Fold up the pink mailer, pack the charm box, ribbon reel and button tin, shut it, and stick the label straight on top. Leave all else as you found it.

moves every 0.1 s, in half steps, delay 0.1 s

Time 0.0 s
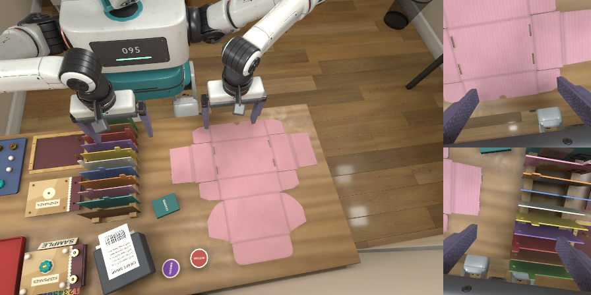C566 R445663326500600500401500484128e371608329 L518665341500600500401500484128e563598401

hold
R500494500 L500494500
R500480500e500482500 L500480500e500482500
R500464500e500464500 L500464500e500464500
R500454500e500454500 L500454500e500456500
R500452500e502454501 L500452500e499456502
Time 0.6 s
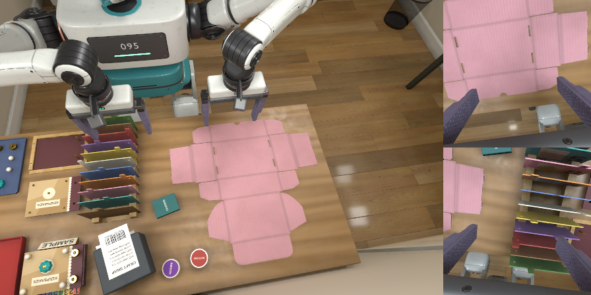C566 R445657326500600500401500484128e371604329 L518659341500600500401500484128e563594401

R500454500e502456501 L500454500e497456501
R500462500e500462500 L500462500e500460500
R500478500e499470497 L500478500e503470497
Le503486499
hold
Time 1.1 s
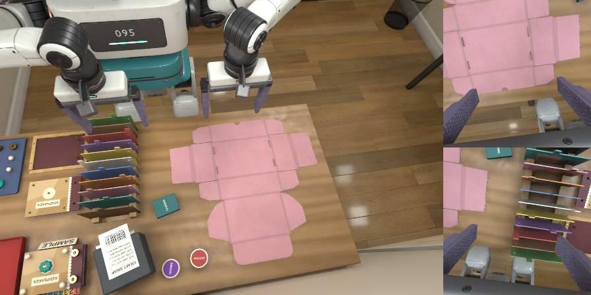C566 R445647326500600500401500484128e371593329 L518650341500600500401500484128e563583401

hold
hold
hold
B500500498
B500500492
B499500483
